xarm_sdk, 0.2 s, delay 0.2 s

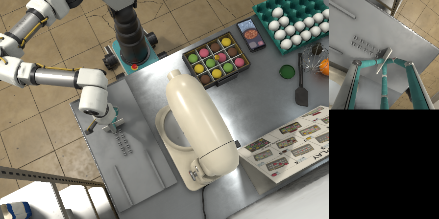R 536 -297 59, 0 0 -100, -100 3 0, 0, tips 0 -7 199, 4 4 199, -4 4 199. Base. Camera 895 -214 1189, -26 11 -96, 48 88 -3
arm.set_servo_cartesian([535.8, -297.2, 59.4, 179.9, 0.1, -91.6])
arm.set_gripper_position(0)
arm.move_thumb(0.0, -6.5, 198.7)
arm.move_index(3.8, 3.8, 198.7)
arm.move_middle(-4.2, 3.8, 198.7)
base.move(0.0, 0.0, 0.0)

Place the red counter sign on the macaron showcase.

arm.set_servo_cartesian([534.9, -291.8, 107.7, 179.9, 0.1, -91.6])
arm.set_gripper_position(111)
arm.move_thumb(0.0, 12.6, 190.7)
arm.move_index(-17.2, -10.2, 187.7)
arm.move_middle(17.4, -11.1, 187.0)
base.move(0.0, -0.2, 0.0)
